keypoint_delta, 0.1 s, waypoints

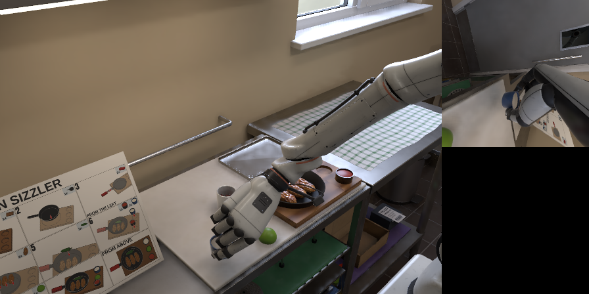R 8 712 759, -57 79 23, -38 0 -93, 27, tips 22 33 176, 22 101 178, 9 61 95, -14 58 84, -30 57 76. Base. Camera 798, 0 50 87, 100 0 0

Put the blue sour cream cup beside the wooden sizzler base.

R539467569504501498510501527t502530492i504470492m500502495r499502495l500502496 B500500500
